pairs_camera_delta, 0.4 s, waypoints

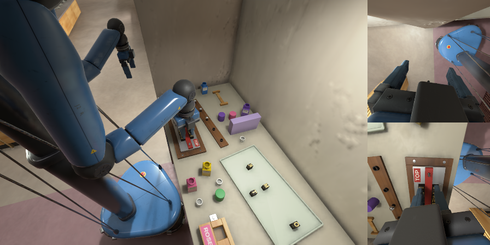R 14 45 702, 6 66 75, -89 38 -26, 28. L -297 -290 925, 6 65 76, 1 76 -65, 94. Base. Camera 629, -6 -66 -75

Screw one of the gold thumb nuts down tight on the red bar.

R: position x=-25 y=-67 z=+61 rotation rx=-2.6 ry=-30.5 rz=-34.2 grip=+7 | L: position x=+0 y=+0 z=+0 | base forward=+0 left=+0 turn_left=+0.0
